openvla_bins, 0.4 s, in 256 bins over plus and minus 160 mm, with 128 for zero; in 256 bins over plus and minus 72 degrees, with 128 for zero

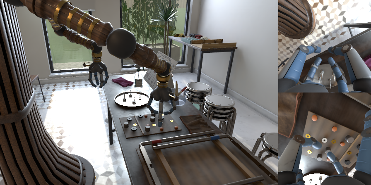R 129 128 1227, -2 91 40, -99 -7 13, 32, tips 0 -26 162, 146 0 157, 0 26 163, -146 0 158. L -302 -61 1562, -1 92 40, -50 -35 79, 40, tips 0 30 179, 30 0 179, 0 -30 179, -30 0 179. Base. Camera 685, 1 -92 -40

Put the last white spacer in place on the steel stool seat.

130 141 129 128 124 126 42 128 128 128 128 128 128 128 128 128 128 128 128 128 128 128 128 128 128 53 128 128 128 128 128 128 128 128 128 128 128 128 128 128 128
